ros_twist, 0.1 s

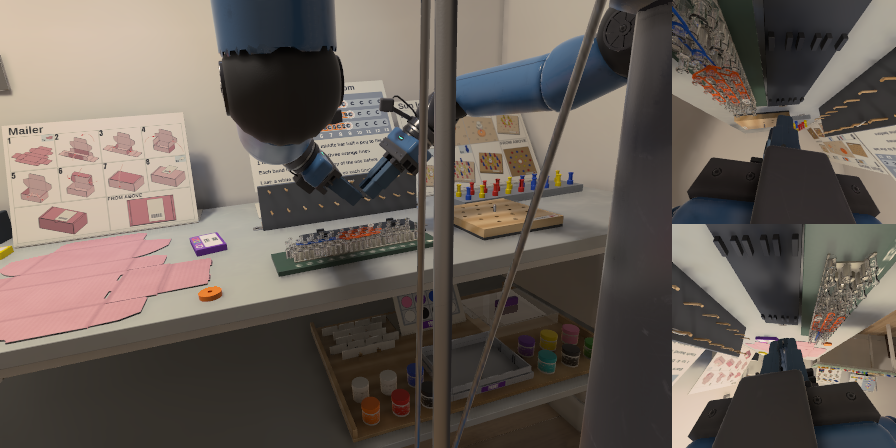R 499 135 104, -4 72 -69, -92 -30 -26, 12. L 493 169 91, 38 -63 -68, 93 27 26, 0. Base. Camera -223 172 250, 96 4 -28, 2 -100 -8

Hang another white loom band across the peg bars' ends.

right_twist: {linear: {x: 0.008, y: 0.008, z: -0.003}, angular: {x: 0.00, y: 0.00, z: 0.00}}
right_gripper: {position: 0.012}
left_twist: {linear: {x: 0.000, y: 0.000, z: 0.000}, angular: {x: 0.00, y: 0.00, z: 0.00}}
left_gripper: {position: 0.000}
cmd_vel: {linear: {x: 0.000, y: 0.000}, angular: {z: 0.00}}
